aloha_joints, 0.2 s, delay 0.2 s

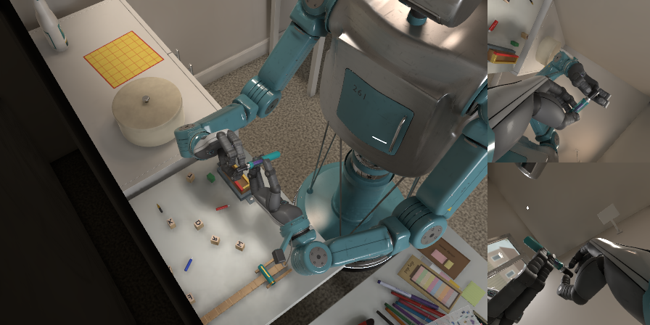R joints 43 6 -9 81 133 -66 -92, 548 -38 313, 22 97 0, -17 3 98, 8, tips 17 30 107, 18 63 107, 7 43 74. L joints 44 5 -25 74 127 -76 84, 492 -33 292, -29 -47 83, -2 87 49, 8, tips 17 -36 124, 25 -59 125, 7 -59 125. Torso joints 251. Base. Camera 833 294 1020, -36 -41 -84, -73 68 -2
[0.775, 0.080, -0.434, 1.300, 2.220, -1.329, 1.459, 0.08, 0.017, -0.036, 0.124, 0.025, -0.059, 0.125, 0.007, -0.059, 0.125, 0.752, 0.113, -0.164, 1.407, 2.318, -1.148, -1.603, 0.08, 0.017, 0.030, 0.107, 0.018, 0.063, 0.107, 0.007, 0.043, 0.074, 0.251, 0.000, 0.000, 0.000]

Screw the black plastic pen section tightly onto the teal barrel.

[0.790, -0.032, -0.441, 1.085, 2.409, -1.452, 1.269, 0.00, 0.021, -0.064, 0.111, 0.021, -0.044, 0.119, 0.006, -0.045, 0.118, 0.767, -0.024, -0.088, 1.212, 2.462, -1.324, -1.756, 0.08, 0.017, 0.030, 0.107, 0.018, 0.062, 0.108, 0.006, 0.043, 0.073, 0.251, 0.000, 0.000, 0.000]
